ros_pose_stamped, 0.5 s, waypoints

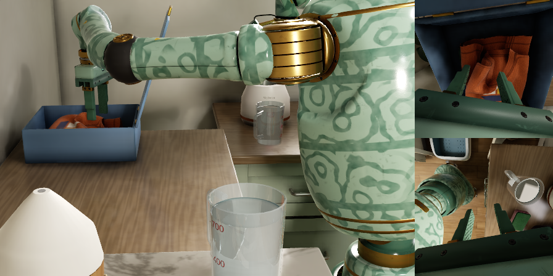R 372 -99 149, 0 0 -100, 91 -42 0, 40. L 640 287 85, 0 -1 -100, -50 87 -1, 53. Base. Camera -543 1049 460, 69 -66 -31, -69 -72 0
right_pose: {position: {x: 0.3725, y: -0.0991, z: 0.1493}, orientation: {x: -0.842, y: -0.540, z: 0.000, w: 0.002}}
right_gripper: {position: 0.0396}
left_pose: {position: {x: 0.6398, y: 0.2866, z: 0.0850}, orientation: {x: 0.257, y: -0.966, z: 0.003, w: 0.001}}
left_gripper: {position: 0.0531}
base: {forward: 0.0000, left: 0.0000, turn_left: 0.000}

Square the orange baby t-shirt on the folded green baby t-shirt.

right_pose: {position: {x: 0.3725, y: -0.0992, z: 0.1493}, orientation: {x: -0.842, y: -0.540, z: 0.000, w: 0.002}}
left_pose: {position: {x: 0.6390, y: 0.2862, z: 0.0693}, orientation: {x: 0.258, y: -0.966, z: 0.004, w: 0.000}}
